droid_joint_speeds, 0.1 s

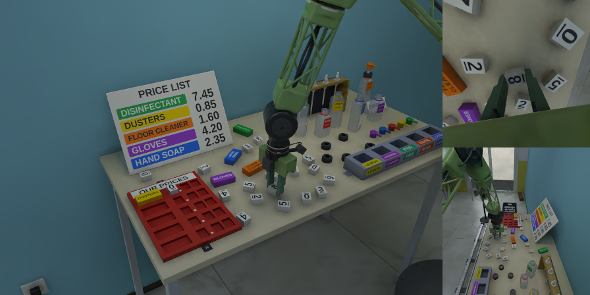R joints -7 46 118 0 16 -38, 754 82 836, 0 0 -100, -70 71 0, 32. Torso joints 675. Base. Camera 787 985 1540, 12 -84 -52, -99 -13 -2

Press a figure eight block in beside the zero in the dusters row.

[0.02, -0.11, -0.24, 0.00, 0.36, -0.02, 1.00, 0.000, 0.000, 0.000, 0.00]
